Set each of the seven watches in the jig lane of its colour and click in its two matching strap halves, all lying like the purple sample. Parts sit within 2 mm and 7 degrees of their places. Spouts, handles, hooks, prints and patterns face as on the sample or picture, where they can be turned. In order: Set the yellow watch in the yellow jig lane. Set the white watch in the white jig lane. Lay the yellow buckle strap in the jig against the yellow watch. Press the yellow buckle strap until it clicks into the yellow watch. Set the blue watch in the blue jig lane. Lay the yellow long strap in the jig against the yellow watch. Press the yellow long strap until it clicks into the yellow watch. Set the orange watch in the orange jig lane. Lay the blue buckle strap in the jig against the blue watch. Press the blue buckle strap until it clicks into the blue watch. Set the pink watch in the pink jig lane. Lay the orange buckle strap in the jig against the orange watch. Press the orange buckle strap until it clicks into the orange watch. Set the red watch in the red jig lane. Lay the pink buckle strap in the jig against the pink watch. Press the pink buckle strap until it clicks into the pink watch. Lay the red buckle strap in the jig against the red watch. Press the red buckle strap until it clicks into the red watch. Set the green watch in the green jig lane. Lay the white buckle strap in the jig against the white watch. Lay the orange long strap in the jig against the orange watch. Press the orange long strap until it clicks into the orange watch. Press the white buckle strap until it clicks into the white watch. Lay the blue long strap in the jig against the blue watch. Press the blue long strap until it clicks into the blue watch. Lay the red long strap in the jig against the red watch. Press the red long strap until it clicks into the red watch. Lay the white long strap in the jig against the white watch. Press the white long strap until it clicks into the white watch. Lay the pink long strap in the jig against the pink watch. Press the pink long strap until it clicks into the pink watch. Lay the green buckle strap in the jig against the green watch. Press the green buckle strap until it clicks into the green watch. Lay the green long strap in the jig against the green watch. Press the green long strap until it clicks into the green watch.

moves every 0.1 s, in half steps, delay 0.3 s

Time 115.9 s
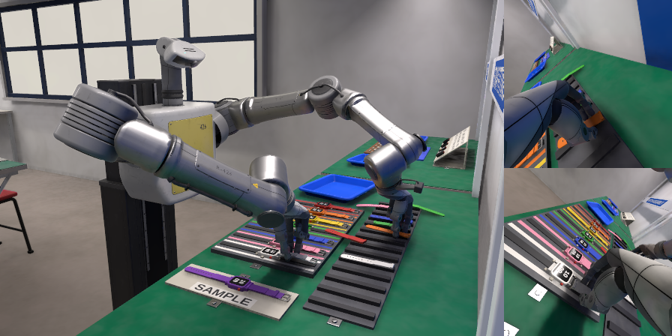C514 R523605463508600495549500587016t516534634i525565635m507566635r489547560e438521408 L600608499500600500437500422019t516467634i526432635m507432635r489456571e557522554

Rt496510497 Lt501487497i499503499m499503498r500500497
Rt496510497 L499490502t501488497i499504499r500500497
Rt496510497 L497476503t501489497i499506498m500506498r500500497
Rt496510497 L490460509t501490497r500500497
Rt496510497 L477444521500498500500t501490497r500500497
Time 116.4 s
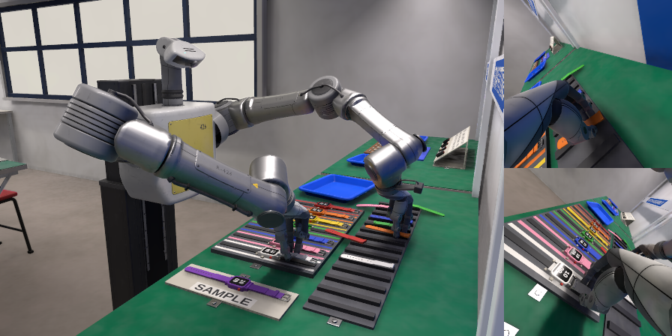C514 R523605462508600495549500587016t516534634i525565635m507566635r489547560e438521408 L600608499500600500437500422016t516465634i525433635m507433635r489456570e557522554

Rt496510497 L458444535501496502500t501489497r500500497
Rt496510497 L436460552503494503500t501489497r500499497
Rt496510497 L416478567503494503500t501489497r500499497
Rt496510497 L402490577504492505500t501489497r500499497
Rt496510497 L394496584504490505500t501489497r500499498
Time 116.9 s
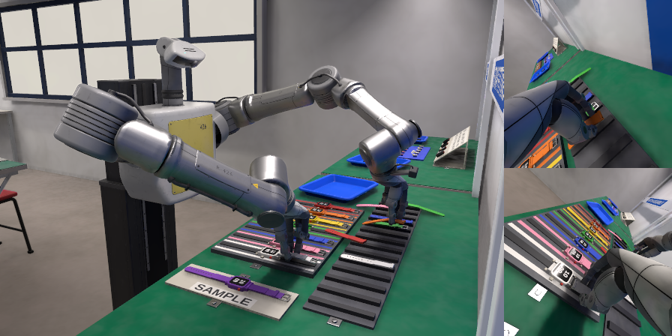C514 R523605463508600495549500587016t516534634i525565635m507566635r489547560e438521408 L595598503500600500438500422015t516465634i525433635m507434635r489456565e557513559

Rt496510497 L390500587504490507500t501489497
Rt496510497 L390500587504492507500t500489497r500499499
Rt496510497 L390500587504492507500t500489497
Rt496510497 L394500584506490507500t500489497i500505499
Rt496510497 L397502581506490507500t500489497
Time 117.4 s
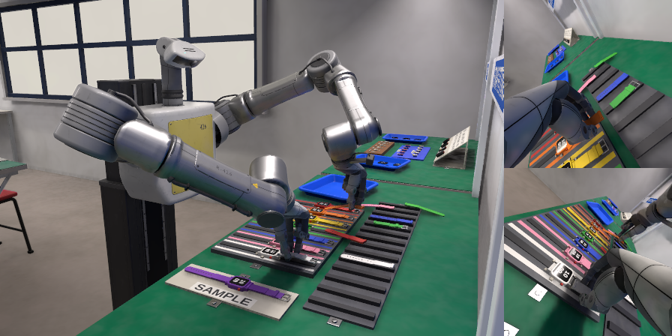C514 R523605463508600495549500587016t516534634i525565635m507566635r489547560e438521408 L571596522498600501443500418015t516465634i525434635m507434635r489454561e559502573

Rt496510497 L409514571504492505500t500489497e502498514
Rt496509497 L425532558502494506500t500489497e504510501
Rt496509497 L449540540504496505500t500489497
Rt496510497 L472540525t500489497
Rt496510497 L487528512t500489497
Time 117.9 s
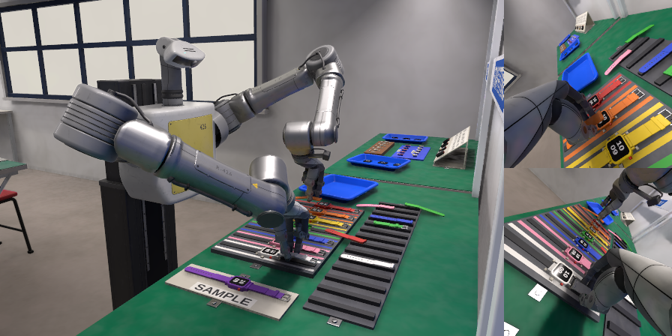C514 R523605463508600495549500587016t516534634i525565635m507566635r489547560e438521408 L545597542494600504449500414015t516465634i526434635m507434635r489454560e559498582

Rt496510497 L495514506t500489497
Rt496510497 Lt500489497
Rt496510497 Lt501489497
Rt496510497 Lt501489497
R499498504500502500500t496510497 L505498503t501489497
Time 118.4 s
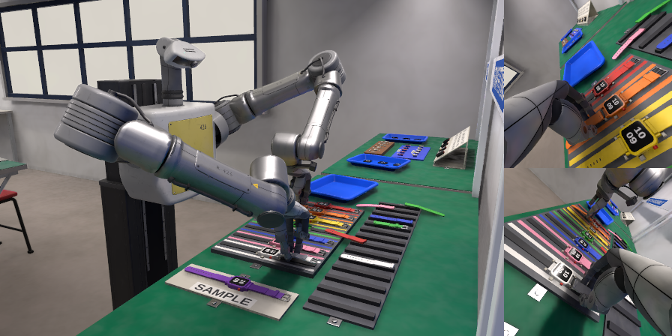C514 R523605463508600495549500587016t516534634i525565635m507566635r489547560e438521408 L537605548492600505451500413015t516465634i526434635m507434635r489454560e560503579

R499498511502502499500t496510497 L514498506501502498500t501489497
R496498516504502499500t496510497 L516500510t501489497
R496500516504504499500t496510497 L508504506501502498500t501489497
R498500513t496510497 L501506504t501489497
R498502509t496510497 L499506502t501489497
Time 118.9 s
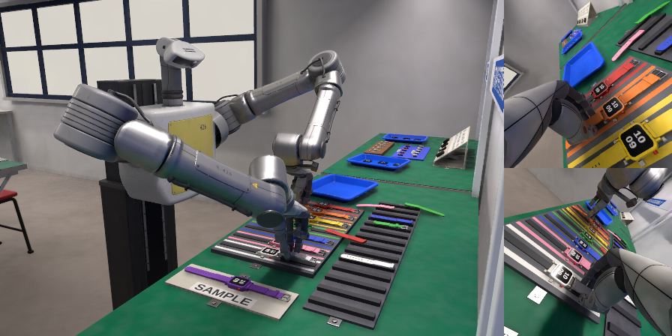C514 R523605464509600496550499587016t516534634i525565635m507566635r489547560e438521408 L539605548493600506450501413015t516465634i526434635m507434635r489454560e561503580

R499504504t496510497 L498506501t501489497
R499506502t496510497 Lt501489497
R498506501t496510497 L498502501t501489497
Rt496510497 Lt501489497m499506497
R498500501t496510497 L499502502t500495499i499503500m499503499
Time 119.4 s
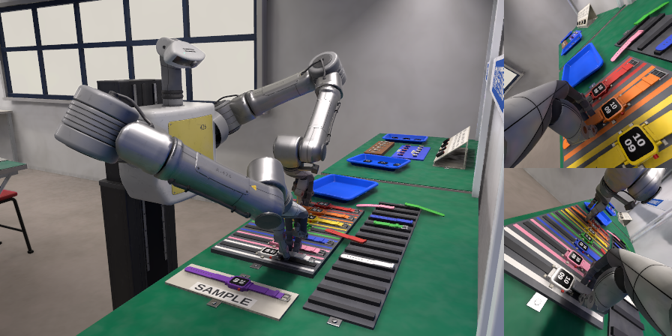C514 R523606466509600497551498586016t516534634i525565635m507566635r489547560e439521408 L540606549493600506450502414015t516465634i526434635m507434635r489454560e561504579

Rt496510497 Lt500501500i500501500m501500500
R499500502t498505499i500497499m500498499 L501502504i500499500m501499500
R501502504t500499500i500499500m500499500
Ri500501500m500501500 L499494502t500501500i500499500m500499500
Rm500501500 L499482502i500498500m500499500
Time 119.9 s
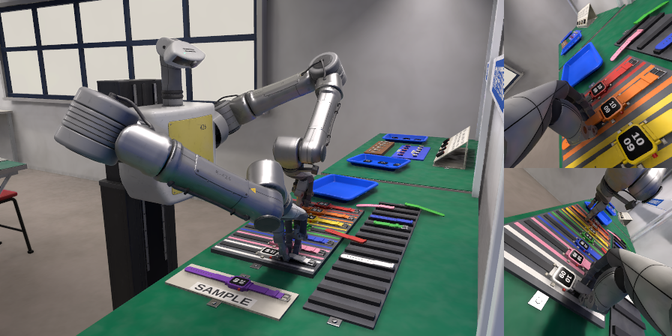C514 R522607465509600497551498586016t516534634i525565635m507566635r489547560e438522407 L540607549493600506450502414017t516467634i526433636m508433636r489454560e561504579

R499492502t500500499i500502500m500502500 L504474505503500495500t499505500i500495500m500495500r500500501
R499482502t500499500i500502500 L515474508507500488500m499495500r500502505
R498474507504500501500t499496500i500504500m500504500 L522484510511500480500r500501506
R497474518515500500500i500505500m500505500r500499502 L525496513513500480500t500501500r500501506
R495484525523500499500i500505500r500499505 L520506511510500484500r500501506
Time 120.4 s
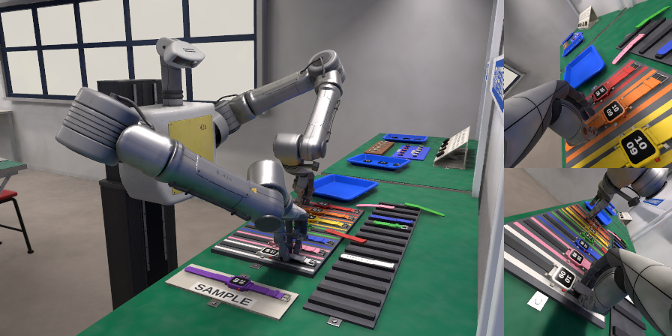C514 R523607465509600497551498586019t516532633i526567635m507568636r489547560e439522407 L541604549496600508450504414024t515470634i526429636m508429636r489454561e560502580

R495496526525500499500t500500501r500499506 L514512504505502490500
R494506523518500499500r500499506 L508516500r500501503
R493510517510498499500r500499505 L504520499
R493514511r500498505 L504524501
R494522508r500499503 L507532502
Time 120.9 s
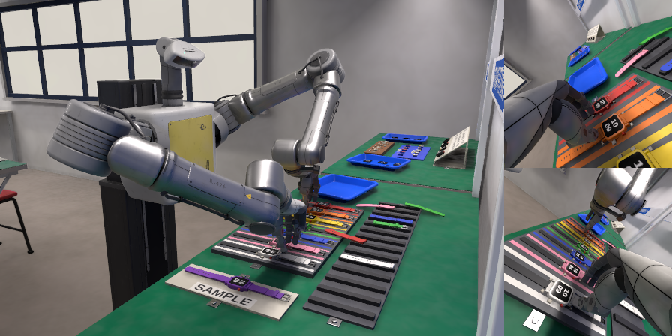C514 R522603471509599512551485585029t515528634i526573635m507573636r489545565e436526406 L547604551509598515451518415029t515472634i526427636m507427636r489456570e558502574

R499526504t500499500 L509536503t499503501
R498534507 Lt499505502
R498538509 L511526507t499507503e502514487
Rt499496501 L509510508t498508503e497502489
R498528509 L506498507t498509503
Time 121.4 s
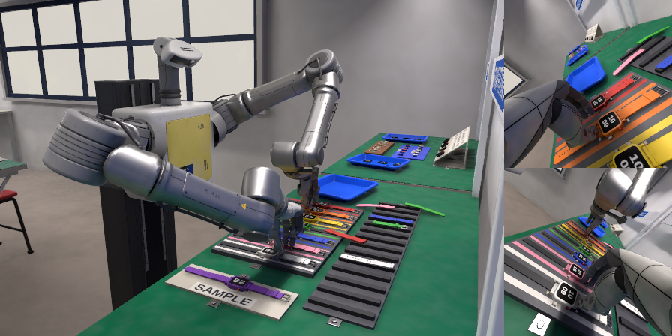C514 R520605472510598514550483585026t515531634i526573635m507573636r489544571e436530405 L546605550509599514450516415024t516467632i526427636m507427636r489457571e559503573

R500514506t499495502 L504488505t498509503
R500500506 L506482500t499507502
R501488504t499496502 L513478494502498499500
R499478496 L530478487498498501500t501497499
R494466487t500499501 L553482480496500501500t501495499
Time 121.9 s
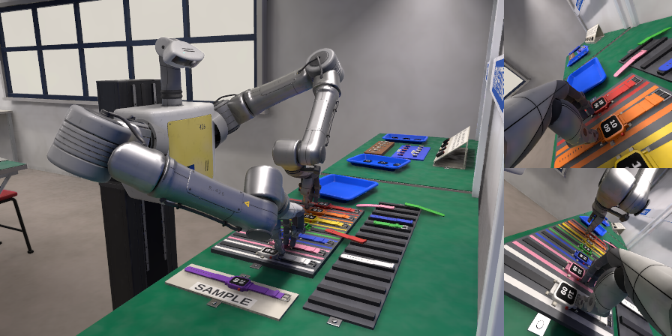C514 R521605472508599513550485585028t515529633i526573635m507573636r489544571e436529406 L547604551508599514450517415032t514476636i526427636m507427636r489457571e559502574

R486454469498500501500t500502500 L575488471494500502500t501496499
R479444444497500503500 L595494461493500504500
R473446418495500504500t500502499 L608498455491500505500t500499499e511518507
R469462397493498504500 L611500452490500503500e510520499
R463478384493498504500 L611500452490500503500e510528491
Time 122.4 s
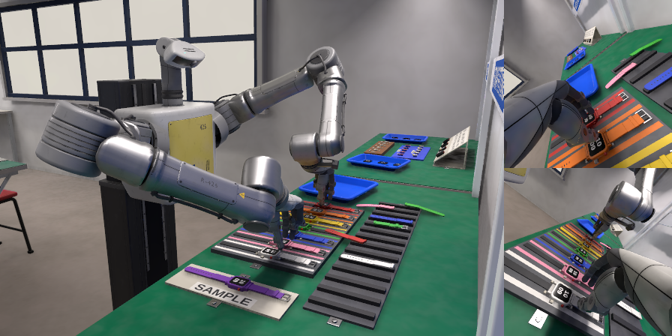C514 R519597467508599514550484585030t515526635i526573635m507573636r489544571e432527405 L560600545507599513451514414029t515473635i526427636m507427636r489457571e559500579

R462492380493498504500 L613500453492500502500
R462498380492498507500e471496502 L611500454492500500500
R464500379492498507500e480494502 L610500455490500501500
R462500380491498505500 L599504460490500501500
R462500380491498505500 L582510467492500500500
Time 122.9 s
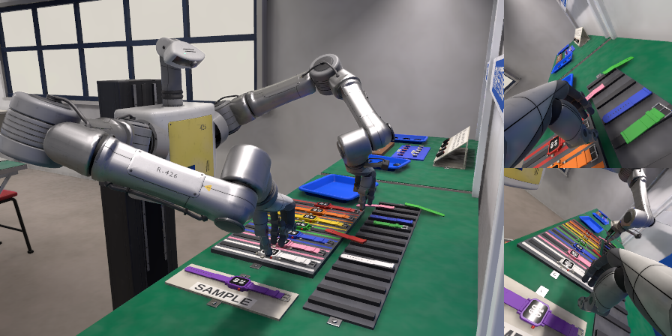C514 R510590439506599509550489586029t515528634i526573635m507573636r489544571e416523406 L589600532502600507451507413029t515472634i526427636m507427636r489457571e562506579

R464498388491498505500 L556516477
R469498405491498505500 L534518488496502499500
R476498428493500504500 L515516495
R484498455495500504500
R491500476
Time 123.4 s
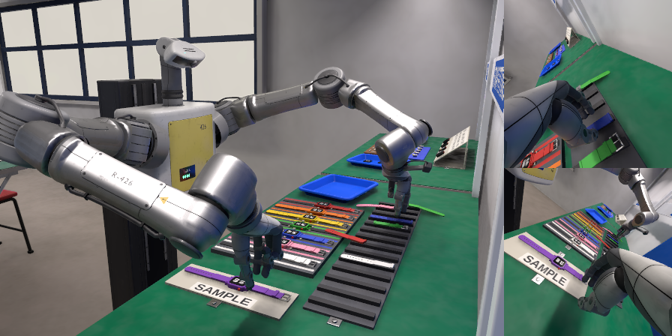C514 R501590408502600503549496587029t515528634i526573635m507573636r489544571e411523406 L609602523499600501452501412029t515472634i526427636m507427636r489457571e563516572

hold
hold
hold
L501506504
L501512504
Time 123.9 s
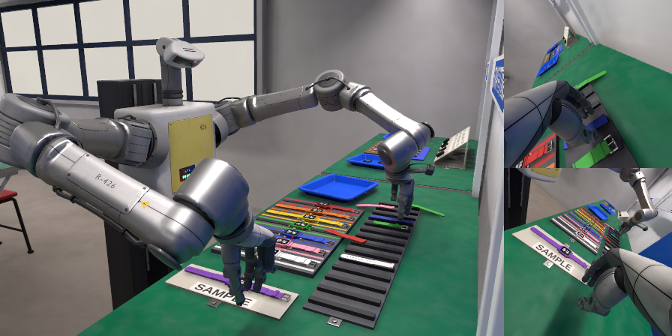C514 R498591399500600501548499588029t515528634i526573635m507573636r489544571e411524406 L610604522500600500451500413029t515472634i526427636m507427636r489457571e564518571

L499518502
L499518502t500499500i500503499m500503499
L499514502t501495500i500506499m500506499
L499508502t501492500i500506500
L499504502t501496500m500504500
Lt501497500i500504500m500504500
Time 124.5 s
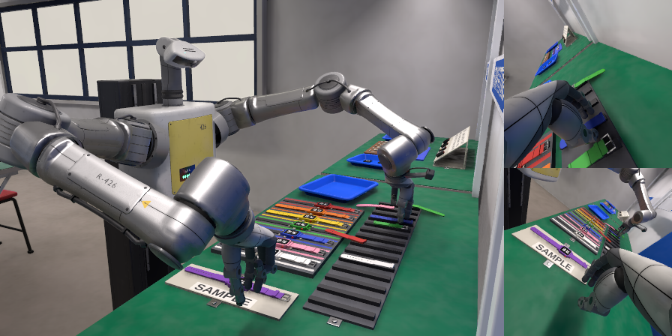C514 R498591399500600500548500588029t515528634i526573635m507573636r489544571e412524406 L611607522500600500451500413028t515472634i526428636m507427636r489457571e564520571

Lt500502500i499500500m500501500
Lt500496499i499502499
Lt501491498i499504499m500502499r500499497
L499496502t501487496i499505498m500504498r500500497
L497484503t501489497r500500497
L494468502t501489497i499506498m499505498r500500497
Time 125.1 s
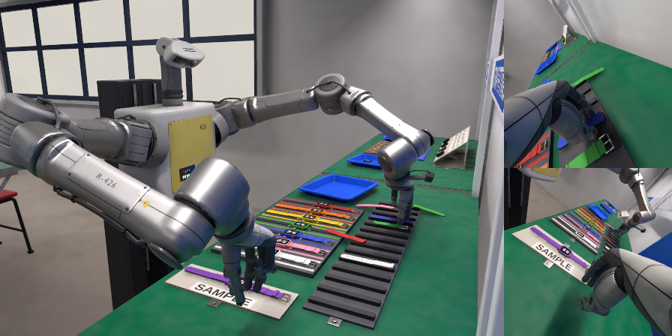C514 R498591399500600500548500588029t515528634i526573635m507573636r489544571e412524406 L611608522500600500451500413018t516468634i525433635m507433635r489457571e564521571

R499496502 L479450498t500490497r500500497
L459442496t500490497r500500497
L426452491501498502500t500490497r500499497
L399470484501500504500t500490497r500499497
L379486480503500503500t500490497r500499497e481470479
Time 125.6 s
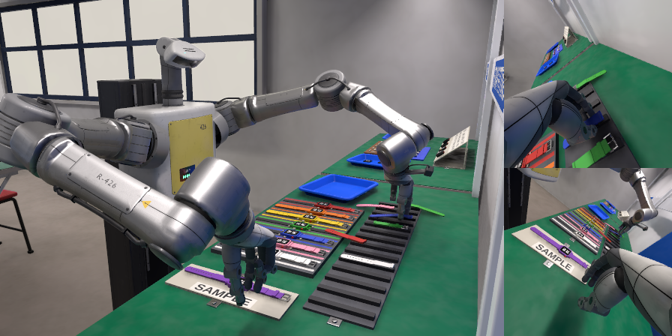C514 R498591399500600500548500588029t515528634i526573635m507573636r489544571e412524406 L609603522500600500451500413015t516465634i525434635m507433635r489456566e564517572

L366494478504500505500t500490497
L359498476t500490497r500499498
L357500476502500506500t500490497
L358500478502500506500t500490497r500498499
L358500478502500508500t500490497
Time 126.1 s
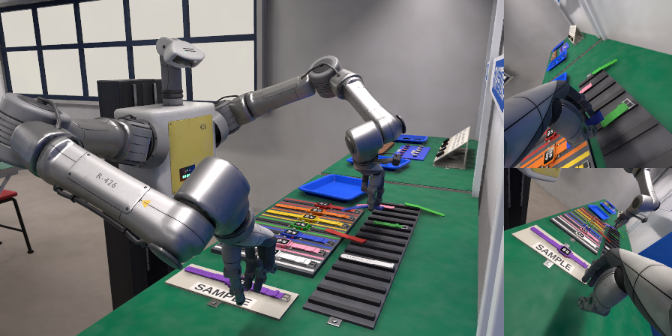C514 R498591399500600500548500588029t515528634i526573635m507573636r489544571e412524406 L583596517499600501451500413015t516465634i525434635m506434635r489455562e559507570

L357500476t500490497e467498439
L357500476504500505500t499490497e461498432
L361502477504500505500t499490497e458504431
L368506479502500508500t499490497e459510433
L390522483t499490497
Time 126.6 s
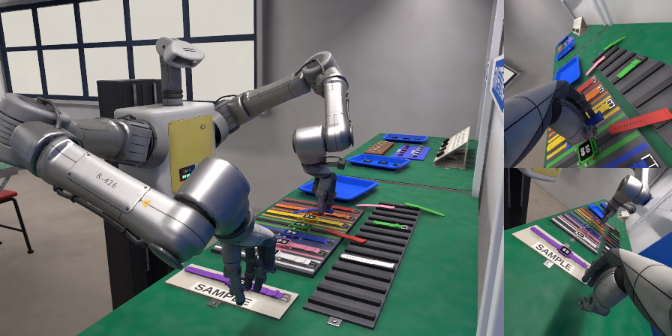C514 R498591399500600500548500588029t515528634i526573635m507573636r489544571e412524406 L547596511496600503451500413015t516465634i525434635m506434635r489453560e553504559

L417538487t499490497
L448542495t499490497
L474536497t499490497
L490520501501500502500t499490497
Lt499490497
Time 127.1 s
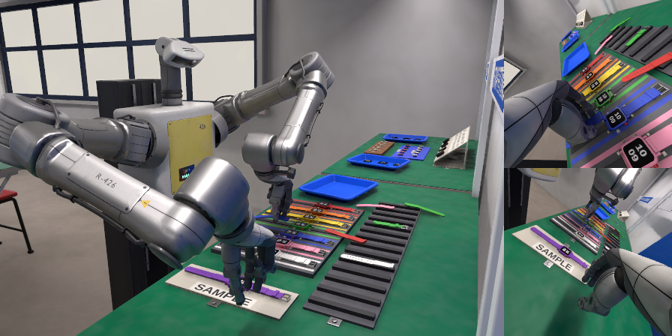C514 R498591399500600500548500588029t515528634i526573635m507573636r489544571e412524406 L517600506493600505451501413015t516465634i525434635m506434635r489453560e543506543

Lt499490497
Lt498490497
L501500502t498490497
L505500503t498490497
L510498505502502499500t498490497i500505499
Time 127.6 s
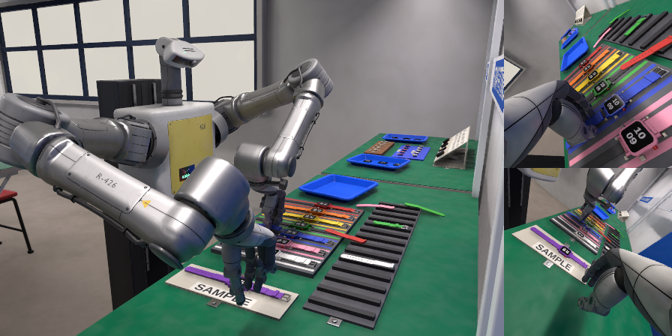C514 R498591399500600500548500588029t515528634i526573635m507573636r489544571e412524406 L514605505492600505451500413015t516466634i525434635m506434635r489453560e542510540

L512498507504502501500t498490497
L512500507504502501500t498490497
L508502506502502499500t498490497
L503504503t498490497
L499506502t498490497
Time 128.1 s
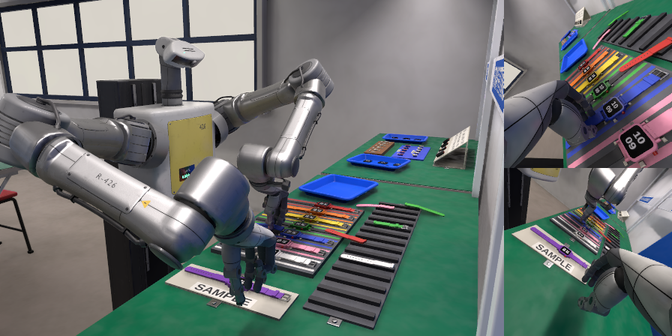C514 R498591399500600500548500588029t515528634i526573635m507573636r489544571e412524406 L516605506491599507450502413015t516466634i526434635m506434635r489453560e543510540

L499506502t498490497
L499504502t498490497
L498502501t498490497
Lt497490497m500505498
L499500502t498493498i499504499m500504499
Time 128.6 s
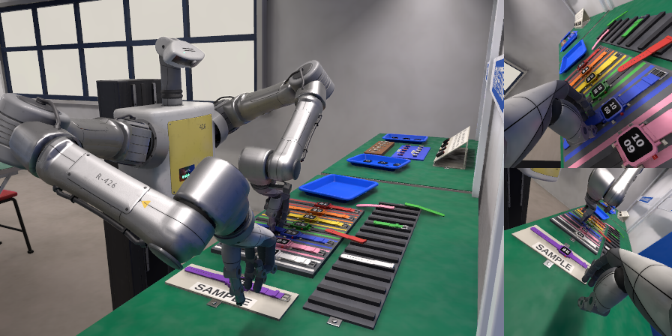C514 R498591399500600500548500588029t515528634i526573635m507573636r489544571e412524406 L517606506492599508449502414015t516466634i526434635m506434635r489453560e543511540

L499502504t499498500i500502500m500501500
Lt500501500i500499500m500499500
hold
Li500499500
L501488502t500501500i500499500m500499500
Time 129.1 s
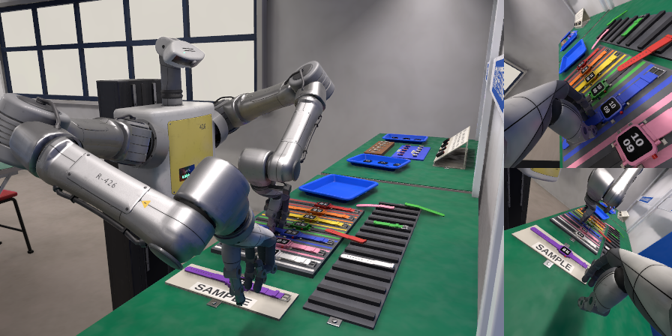C514 R498591399500600500548500588029t515528634i526573635m507573636r489544571e412524406 L516607506492599508449502414017t516467634i526434636m507433635r489453560e543512540

L501478504501500498500t500503500i500497500m500497500
L509474508503500491500t499504500i500496500m500496500
L518478511507502483500i500495500r500502503
L522488512510502478500m500498500r500503507
L522500512510502478500r500503507
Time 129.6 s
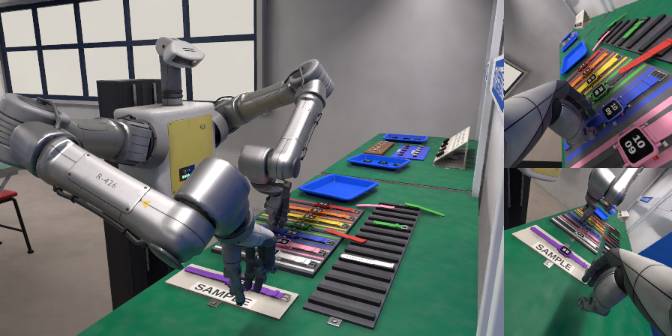C514 R498591399500600500548500588029t515528634i526573635m507573636r489544571e412524406 L517604506493599508449504414022t515469634i526431636m507430635r489453560e543510540

L519508507506500486500m500499500r500501506
L513512502r500500504
L506518500r500500503
L504522501
L504528501t500502501
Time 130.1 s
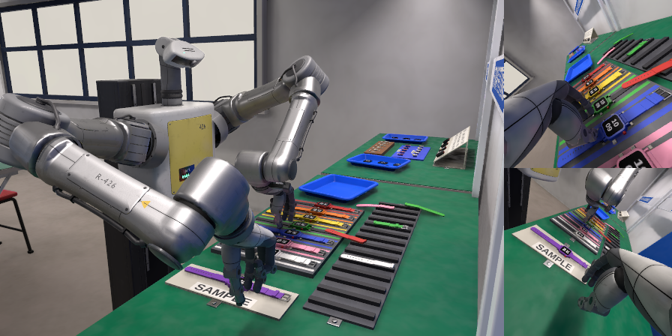C514 R498591399500600500548500588029t515528634i526573635m507573636r489544571e412524406 L523604508508599515450517415028t515471634i526427636m507427635r489456568e538508537

L507534502r500500501
L507534504t499505502
L510530505t498508503
L509518508t498510503
L507502508t498511504
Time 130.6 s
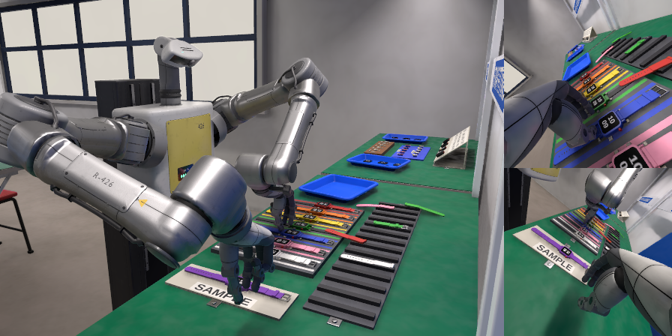C514 R497590399501600500548499587029t515528634i526573635m507573636r489544571e412524406 L522605507508599513450515415023t516466632i526427636m507427635r489456571e539510536

L504492507t498511503
L503484503t498512502i499498500m500498500
L508480498501502498500t498513501i499495500m500494500
L519478494499504498500t499505499i500494500m500493500
L543480485496508501500t500499499e506488513
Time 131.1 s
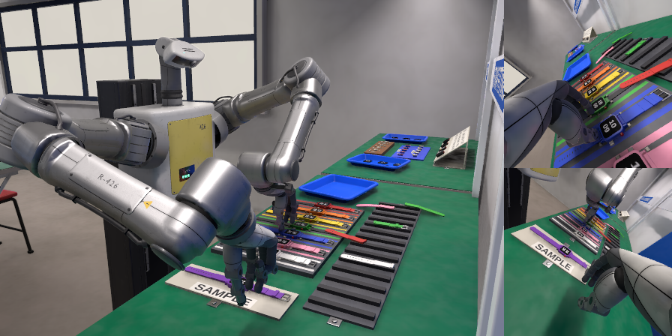C514 R499591399500600500548500588029t515528634i526573635m507573636r489544571e412524406 L524604508508599514450516415031t514474635i526426636m507427635r489456571e539509537

L570486475493510504500t501496499m500498500e515492521
L596492465492514507500e525500526
L611498458490518507500
L616498455488520508500
L613498458487520506500
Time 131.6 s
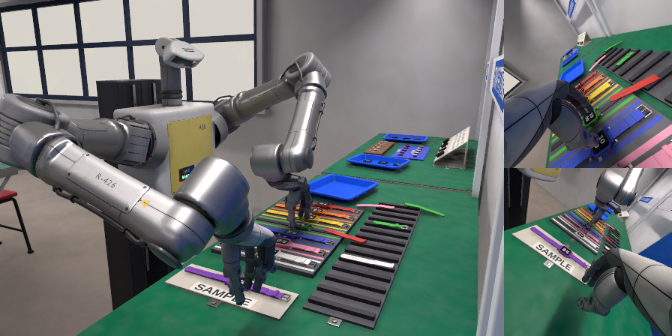C514 R498590399500600500548500588029t515528634i526573635m507573636r489544571e412524406 L535600503507599511445513418043t514479635i526420636m507420635r489456571e541506540

L596504465489516505500
L575510473492514502500
L549516481494510502500
L524518491
L508512498
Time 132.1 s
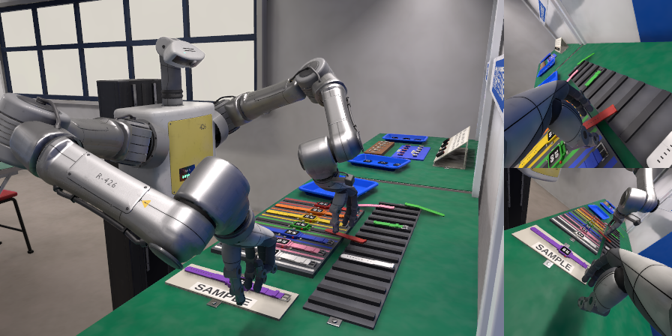C514 R498590399500600500548500588029t515528634i526573635m507573636r489544571e412524406 L562601492500600502432502427042t514479634i526420636m507420635r489456571e548509547

hold
hold
hold
L499506504
L499512504
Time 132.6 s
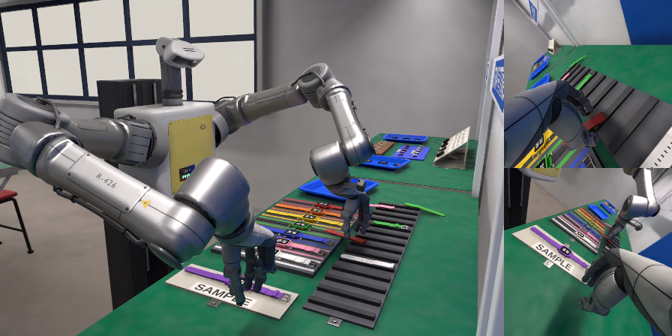C514 R498591399500600500548500588029t515528634i526573635m507573636r489544571e412524406 L567604490500600501430500429042t514479634i526420636m507420635r489456571e550513547

L499518502
L499518502
L499514502
L501508502t500497500i500503500m500502500
Lt501494500i500506500m500505500
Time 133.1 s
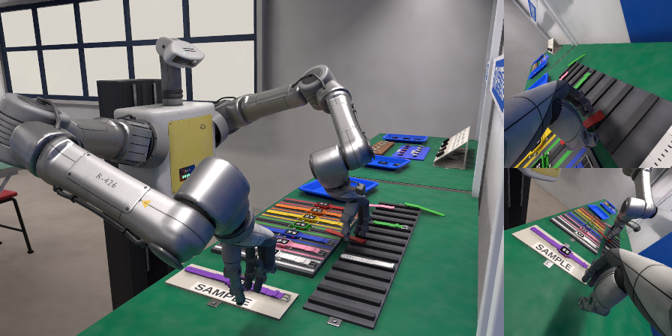C514 R498591399500600500548500588029t515528634i526573635m507573636r489544571e412524406 L567607490500600500430500429042t514479634i526420636m507420635r489456571e550514547

Lt502491500i500509500m500508500
Lt502489500i500511500m500510500
Lt502489500i500507500m500511500
Lt501496500i500506500m500505500
Lt500501500i500505500
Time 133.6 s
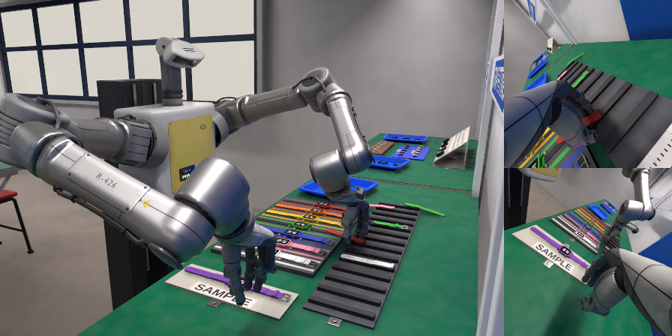C514 R498591399500600500548500588029t515528634i526573635m507573636r489544571e412524406 L567608490500600500430500429028t515472634i526428636m507426635r489456571e550516546

Lt500496498i499504499m500501499
Lt501490497i499504498m500503498r500500497
Lt501486496i499504498m500505498
Lt501488497i499505498r500500497
Lt501489497r500500497
